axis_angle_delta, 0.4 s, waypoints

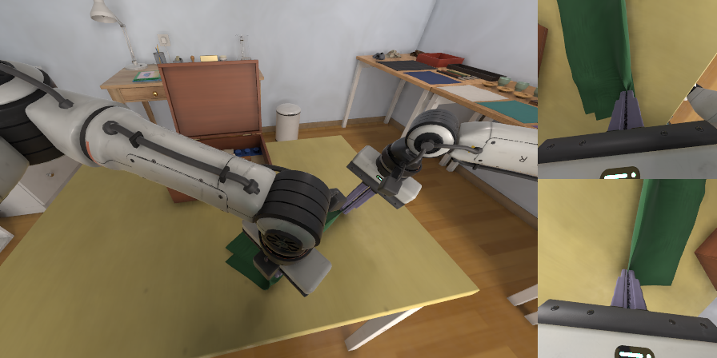R 496 -201 26, 22 22 -95, 67 68 31, 3. L 337 -16 26, 22 3 -98, -69 -70 -18, 3. Base. Head 0 42. Camera 154 0 432, 74 0 -67, 0 -100 0

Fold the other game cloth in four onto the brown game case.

right position: 0.0 0.0 0.0; rotation: -0.87 -0.46 -0.20 0.1; gripper: 4.0
left position: 0.0 0.0 0.0; rotation: -0.04 0.99 0.16 0.3; gripper: 4.0
base: 0.0 0.0 0.0
